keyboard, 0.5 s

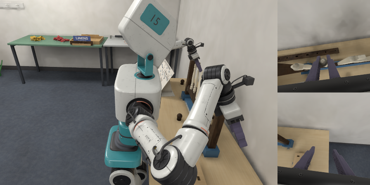R 366 441 488, 50 87 -5, -9 0 -100, 65. L 526 559 1409, 51 86 0, -1 1 -100, 22. Base. Camera 958, 1 49 87, 100 -3 0

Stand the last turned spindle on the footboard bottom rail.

L> f12 x21
